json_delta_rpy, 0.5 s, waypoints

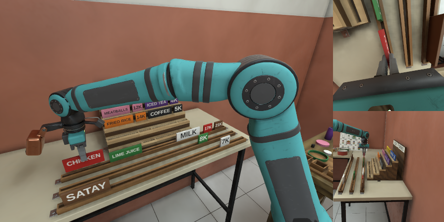R 411 696 61, 0 0 -100, -96 -29 0, 7. Base. Camera -137 458 463, 91 -15 -40, -17 -99 -2

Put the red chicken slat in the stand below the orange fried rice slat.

{"arm": {"position": {"x": 65.6, "y": -59.5, "z": 58.9}, "rotation": {"roll": -0.4, "pitch": 0.0, "yaw": 0.2}, "grip": 0.00}, "base": {"forward": -0.1, "left": -0.2, "turn_left": 0.0}}
